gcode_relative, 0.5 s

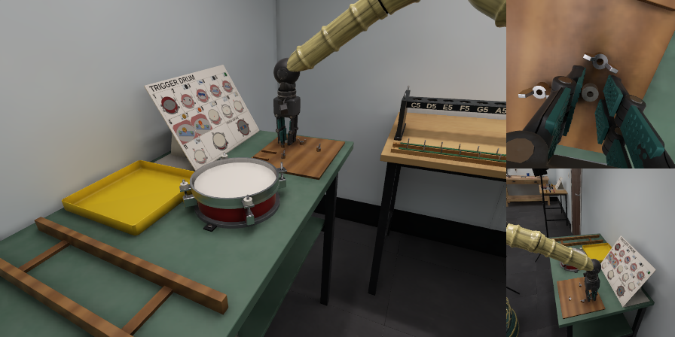R 853 -503 22, 0 1 -100, 100 -9 0, 24. Base. Camera 490 482 417, 41 -80 -44, -90 -43 -6

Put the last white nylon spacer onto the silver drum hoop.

G91 G1 X0.2 Y-0.5 Z-1.3 A0.0 B0.0 C0.0 S0.3
